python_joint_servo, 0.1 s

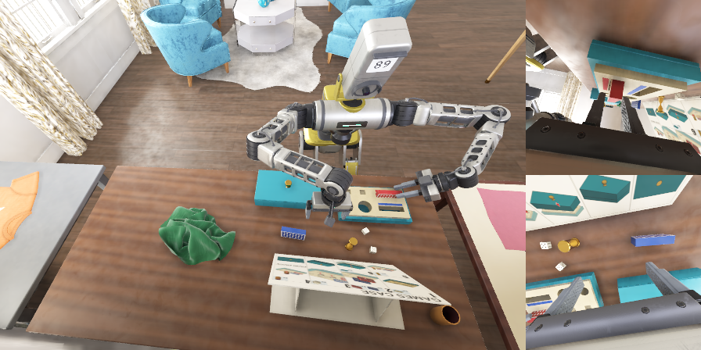R joints 111 32 -94 86 -73 98 -123, 475 -142 926, 0 0 -100, -3 -100 0, 110. L joints 114 77 -121 119 -35 56 -78, 344 170 855, -7 -82 -57, 100 -9 1, 29. Torso joints 242. Base. Camera 823 -310 1674, -57 -6 -82, -2 100 -6
right.servo_j([1.939, 0.562, -1.648, 1.509, -1.267, 1.708, -2.155])
right.gripper.move(0.110)
left.servo_j([1.993, 1.351, -2.119, 2.078, -0.608, 0.975, -1.357])
left.gripper.move(0.029)
torso.move(0.242)
base.move(0.000, 0.000, 0.000)

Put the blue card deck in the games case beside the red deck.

right.servo_j([1.906, 0.661, -1.669, 1.525, -1.312, 1.691, -2.186])
left.servo_j([2.073, 1.298, -2.066, 2.035, -0.671, 1.104, -1.304])
left.gripper.move(0.036)
